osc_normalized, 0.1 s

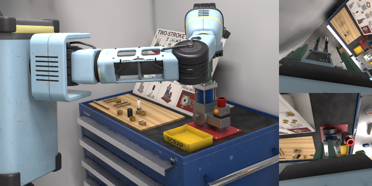R 396 -540 169, 1 0 -100, -45 -89 0, 15. L 361 -10 478, 0 0 -100, 0 -100 0, 110. Base. Camera -997 -889 558, 88 37 -29, 37 -93 -6

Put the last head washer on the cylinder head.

[0.000, 0.000, -0.002, 0.000, 0.000, 0.000, 0.89, 0.000, 0.000, 0.000, 0.000, 0.000, 0.000, -1.00, 0.000, 0.000, 0.000]
